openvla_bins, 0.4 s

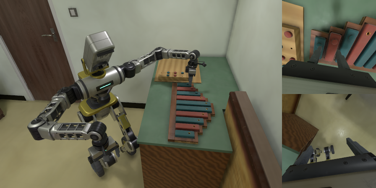R -160 314 860, 7 80 60, -79 41 -45, 110. L 368 -99 1389, 2 80 60, -16 60 -79, 47. Base. Camera 1652, -7 -80 -60

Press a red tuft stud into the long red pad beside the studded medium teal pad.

128 128 128 128 128 128 255 144 85 183 127 131 124 109 128 128 128
